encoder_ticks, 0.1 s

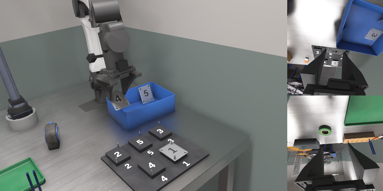R joints -1 -34 135 40 87 -9, 306 -302 122, 64 4 -77, -13 99 -6, 75. L joints 17 -7 108 69 93 12, 286 230 129, 17 0 -99, 9 100 1, 50. Camera 910 -135 476, -71 54 -45, 63 77 -8
2040,1658,3580,2500,3042,1949,75,2242,1969,3280,2838,3102,2180,50

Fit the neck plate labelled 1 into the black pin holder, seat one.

2040,1658,3580,2500,3042,1949,75,2162,1957,3288,2906,3084,2098,40
